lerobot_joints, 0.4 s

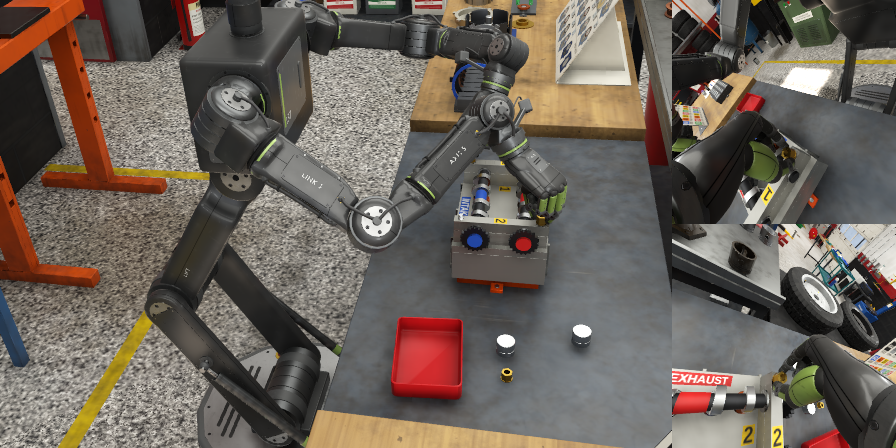R joints 57 12 -45 86 13 -103 61, 599 -107 168, 0 0 -100, 91 -41 0, 3, tips 16 34 124, 16 61 125, 7 43 73, -10 40 65, -21 39 59. L joints 69 35 -64 87 106 -89 -68, 450 108 168, 0 0 -100, 47 88 0, 3, tips 15 -34 124, 16 -61 125, 7 -44 73, -10 -40 65, -21 -39 59. Torso joints 463. Base. Camera 560 -1371 1026, -23 79 -57, 97 22 -7
{"right_j1.pos": 56.5, "right_j2.pos": 12.3, "right_j3.pos": -45.2, "right_j4.pos": 86.1, "right_j5.pos": 13.3, "right_j6.pos": -102.6, "right_j7.pos": 60.9, "right_grip.pos": 3, "right_thumb_x.pos": 15.8, "right_thumb_y.pos": 33.5, "right_thumb_z.pos": 123.6, "right_index_x.pos": 15.6, "right_index_y.pos": 60.5, "right_index_z.pos": 125.2, "right_middle_x.pos": 6.7, "right_middle_y.pos": 43.2, "right_middle_z.pos": 72.9, "right_ring_x.pos": -9.6, "right_ring_y.pos": 40.2, "right_ring_z.pos": 65.0, "right_little_x.pos": -21.4, "right_little_y.pos": 38.9, "right_little_z.pos": 58.6, "left_j1.pos": 68.9, "left_j2.pos": 35.2, "left_j3.pos": -64.2, "left_j4.pos": 87.4, "left_j5.pos": 106.4, "left_j6.pos": -88.7, "left_j7.pos": -68.2, "left_grip.pos": 4, "left_thumb_x.pos": 14.7, "left_thumb_y.pos": -33.8, "left_thumb_z.pos": 124.0, "left_index_x.pos": 15.5, "left_index_y.pos": -60.7, "left_index_z.pos": 124.8, "left_middle_x.pos": 6.5, "left_middle_y.pos": -43.6, "left_middle_z.pos": 73.4, "left_ring_x.pos": -9.7, "left_ring_y.pos": -39.9, "left_ring_z.pos": 64.9, "left_little_x.pos": -21.4, "left_little_y.pos": -39.5, "left_little_z.pos": 58.9, "t1.pos": 463.1, "forward.pos": 0.0, "left.pos": 0.0, "turn_left.pos": 0.0}

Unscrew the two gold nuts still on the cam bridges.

{"right_j1.pos": 55.5, "right_j2.pos": 22.6, "right_j3.pos": -42.2, "right_j4.pos": 88.4, "right_j5.pos": 39.4, "right_j6.pos": -82.1, "right_j7.pos": 20.7, "right_grip.pos": 0, "right_thumb_x.pos": 17.8, "right_thumb_y.pos": 56.5, "right_thumb_z.pos": 113.6, "right_index_x.pos": 20.5, "right_index_y.pos": 35.5, "right_index_z.pos": 114.1, "right_middle_x.pos": 6.7, "right_middle_y.pos": 43.2, "right_middle_z.pos": 68.7, "right_ring_x.pos": -9.9, "right_ring_y.pos": 40.2, "right_ring_z.pos": 60.7, "right_little_x.pos": -20.3, "right_little_y.pos": 39.9, "right_little_z.pos": 54.7, "left_j1.pos": 64.3, "left_j2.pos": 47.9, "left_j3.pos": -63.8, "left_j4.pos": 110.5, "left_j5.pos": 83.4, "left_j6.pos": -65.3, "left_j7.pos": -12.0, "left_grip.pos": 0, "left_thumb_x.pos": 17.9, "left_thumb_y.pos": -57.4, "left_thumb_z.pos": 115.8, "left_index_x.pos": 19.6, "left_index_y.pos": -40.6, "left_index_z.pos": 115.7, "left_middle_x.pos": 6.6, "left_middle_y.pos": -43.7, "left_middle_z.pos": 68.9, "left_ring_x.pos": -9.7, "left_ring_y.pos": -39.9, "left_ring_z.pos": 60.6, "left_little_x.pos": -20.3, "left_little_y.pos": -40.5, "left_little_z.pos": 55.2, "t1.pos": 462.8, "forward.pos": 0.0, "left.pos": 0.0, "turn_left.pos": 0.0}
